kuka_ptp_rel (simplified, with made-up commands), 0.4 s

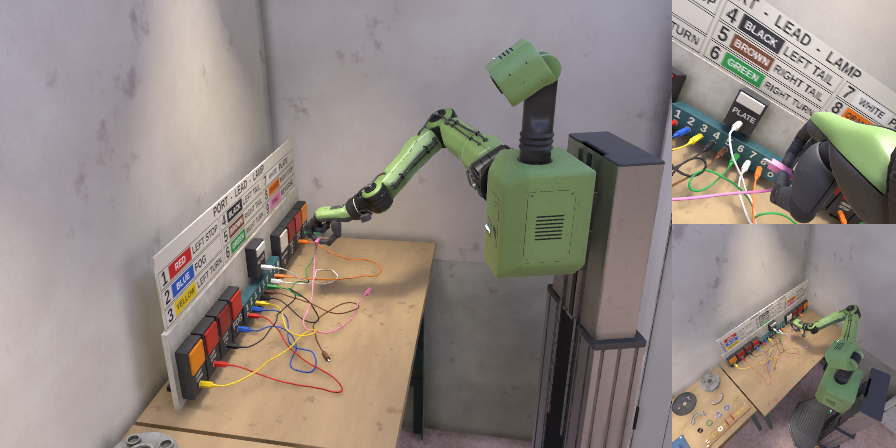R joints -32 98 122 -45 110, 502 -411 167, 40 -6 -91, 87 -30 40, 1, tips 19 35 106, 18 56 109, 7 45 62, -10 43 56. Torso joints 705. Base. Camera 500 1162 877, -3 -92 -39, -100 5 -4

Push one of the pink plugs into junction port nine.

PTP_REL {A1 8.84, A2 -17.71, A3 2.74, A4 -14.09, A5 3.72}
GRIP(0.0)
SET_thumb({thumb_x 1.1, thumb_y 4.0, thumb_z -4.0})
SET_index({index_x 1.0, index_y -4.0, index_z -4.0})
